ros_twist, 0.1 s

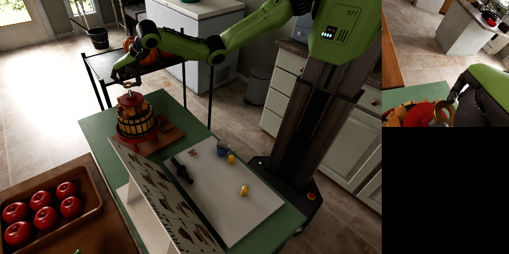R 614 -495 305, 0 0 -100, 53 -85 0, 20, tips 17 23 107, 17 70 108, 7 45 63, -10 43 55. Base. Camera 953 197 771, -51 -53 -68, -71 70 -2

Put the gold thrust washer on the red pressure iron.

twist: {linear: {x: -0.006, y: -0.006, z: -0.040}, angular: {x: 0.01, y: -0.01, z: -0.07}}
gripper: {position: 0.005}
thumb: {thumb_x: 0.000, thumb_y: 0.000, thumb_z: 0.000}
index: {index_x: 0.000, index_y: 0.000, index_z: 0.000}
middle: {middle_x: 0.000, middle_y: 0.000, middle_z: 0.000}
ring: {ring_x: 0.000, ring_y: 0.000, ring_z: 0.000}
cmd_vel: {linear: {x: 0.000, y: 0.000}, angular: {z: 0.00}}
